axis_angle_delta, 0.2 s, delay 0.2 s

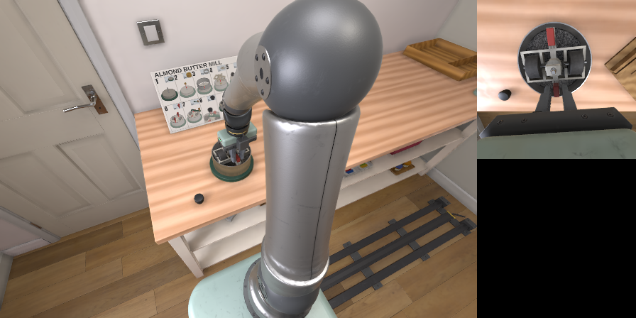R 419 -56 92, 0 1 -100, 8 -100 -1, 20. Camera 3 120 628, 58 -25 -77, -40 -92 0

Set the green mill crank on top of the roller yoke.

position: 2.1 -4.8 3.5; rotation: -0.07 -0.74 -0.67 5.3
